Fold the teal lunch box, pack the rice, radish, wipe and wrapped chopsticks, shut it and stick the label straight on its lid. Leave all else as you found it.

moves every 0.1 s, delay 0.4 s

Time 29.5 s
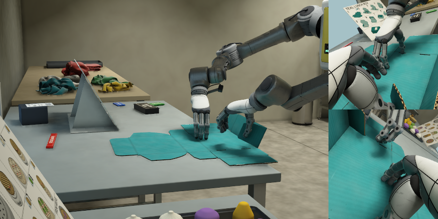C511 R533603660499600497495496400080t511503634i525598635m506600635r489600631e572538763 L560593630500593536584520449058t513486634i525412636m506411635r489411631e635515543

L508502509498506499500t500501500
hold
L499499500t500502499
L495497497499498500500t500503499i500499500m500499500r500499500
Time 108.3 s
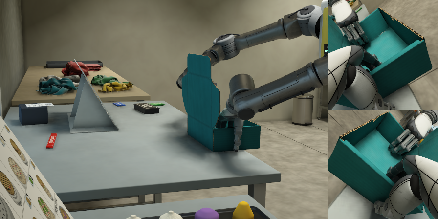C511 R532601672486599495527499404023t516533633i524573635m507573635r489572631e569526770 L553602615503600503527502404066t512488634i525411635m507401638r489410631e626523552

Rt501519494m499493498 Lm500508499
Rt501520493i499487497 Lm500510498
R501500500t501521493i499486497r500497499 L502505498497500499500m500510497
R500501500501500501500t502522492i498486496m500493498 L503511497495500497500
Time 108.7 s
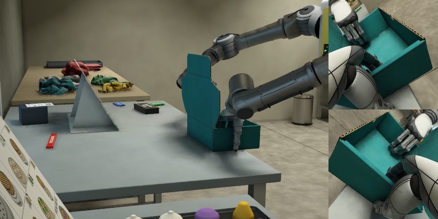C511 R532601672485599495527499404023t516534633i525573635m507573635r489572631e569526770 L554602615503600502527501404065t512488634i525411635m506401638r489410631e626523552

Rt502524492i498485496m500492498 L503512497m500507499
Rt502525490i498484495m500491497 L504512497497500498500
Rt502526490
R500501500t502527490i499483495 Lm500506501
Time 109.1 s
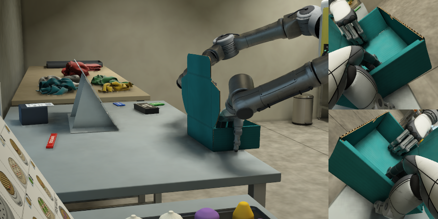C511 R533600672485599495527499404022t516534633i525572635m506572635r489571631e569526769 L554603615504600500527499404062t512488634i525411635m506408634r489410631e625522553

R500501500t502527489r500497500
Rt502526489 Lm500505502
Rt502525489
Rt501525490r500497499 Li500499501
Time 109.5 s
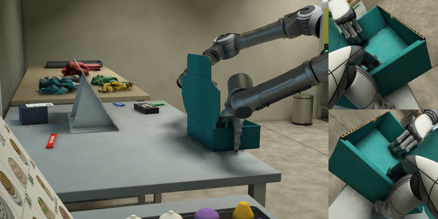C511 R532601673485599495527500404019t516535633i524571635m506571635r489570631e569526769 L554603615505600500527498404061t512488634i525411635m506410634r489410631e625522553

Rt501524490
Rt501524490 Lm500504503
Rt501524490i498488496r500498500
Rt501524490m500496499
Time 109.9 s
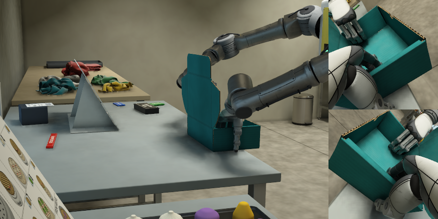C511 R532601673485599495527500404014t517538632i525568635m506569634r489568631e569526769 L554603616505600500527499404060t512488634i525412635m506411634r489410631e625522553

Rt501524490 Li500498500
Rt501524490r500498500 Li500497500m501503503
Rt501524490
Rt501524490r500497499
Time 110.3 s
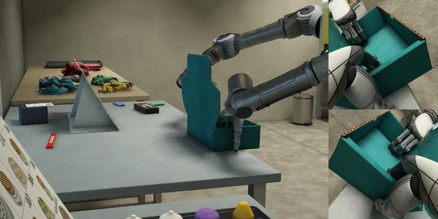C511 R532601673485599496527500404013t517538632i525567634m506568634r489567631e569526769 L554603616505600500527499404060t512488634i525412636m506411635r489410631e625522553

Rt500524490 Lm500502503
Rt500524490 L504512495
Rt500524490
Rt500524490r500498500 Lm500502503
Rt500524490 Li500501500
Rt500524490 Lm500501503
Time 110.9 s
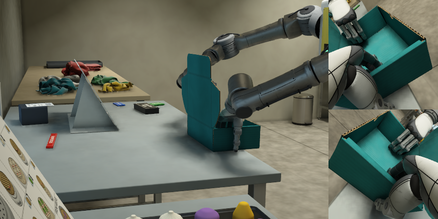C511 R532601673485599496527500404013t517538632i525567634m506568634r489566631e569526769 L554603616504600500527499404061t512488634i525410636m507411635r489410631e625522553

Rt500524490r500497499
Rt500524490
Rt500524490
Rt500524490
Rt500524490
Rt499524490
Rt499524490 Lm499500504
